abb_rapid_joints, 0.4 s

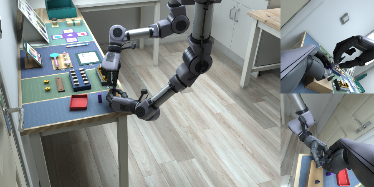R joints -19 2 105 -144 71 111, 294 -83 120, -2 -1 -100, 45 89 -2, 13, tips 14 34 124, 22 62 125, 5 63 125, -12 41 58, -27 39 53. L joints -11 -9 56 119 -56 -57, 299 -78 75, 14 -99 0, -99 -14 0, 10, tips 15 -34 124, 21 -59 126, 5 -59 125, -12 -43 55, -28 -40 51. Torso joints 707. Base. Camera 444 1184 854, -18 -83 -53, -98 21 1
T_ROB_R: MoveAbsJ [-19.2,1.9,105.1,-144.4,71.2,110.7], vmax, fine, tool0;
T_ROB_R: g_MoveTo 13.2;
T_ROB_R: Set_thumb [13.9,34.2,124.2];
T_ROB_R: Set_index [21.7,61.6,125.4];
T_ROB_R: Set_middle [5.0,63.2,124.8];
T_ROB_R: Set_ring [-11.6,41.4,58.2];
T_ROB_R: Set_little [-27.4,38.7,52.7];
T_ROB_L: MoveAbsJ [-10.6,-8.9,55.9,119.3,-55.8,-57.5], vmax, fine, tool0;
T_ROB_L: g_MoveTo 9.6;
T_ROB_L: Set_thumb [15.0,-34.5,124.1];
T_ROB_L: Set_index [21.5,-58.9,125.6];
T_ROB_L: Set_middle [5.0,-59.3,124.8];
T_ROB_L: Set_ring [-11.8,-43.0,55.4];
T_ROB_L: Set_little [-27.7,-39.8,50.5];
Set_torso [706.7];
Set_base [0.0,0.0,0.0];

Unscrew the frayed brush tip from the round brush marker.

T_ROB_R: MoveAbsJ [-28.7,-5.1,113.2,-162.9,53.2,142.6], vmax, fine, tool0;
T_ROB_R: g_MoveTo 14.0;
T_ROB_R: Set_thumb [14.8,32.9,124.2];
T_ROB_R: Set_index [21.4,61.1,125.4];
T_ROB_R: Set_middle [5.0,61.2,124.8];
T_ROB_R: Set_ring [-11.5,39.8,65.3];
T_ROB_R: Set_little [-27.2,37.2,59.1];
T_ROB_L: MoveAbsJ [-10.5,-9.0,55.6,119.4,-55.8,-57.6], vmax, fine, tool0;
T_ROB_L: g_MoveTo 0.0;
T_ROB_L: Set_thumb [18.5,-62.5,112.0];
T_ROB_L: Set_index [20.5,-44.5,120.1];
T_ROB_L: Set_middle [5.0,-48.3,119.8];
T_ROB_L: Set_ring [-11.6,-42.6,55.7];
T_ROB_L: Set_little [-27.5,-39.9,50.5];
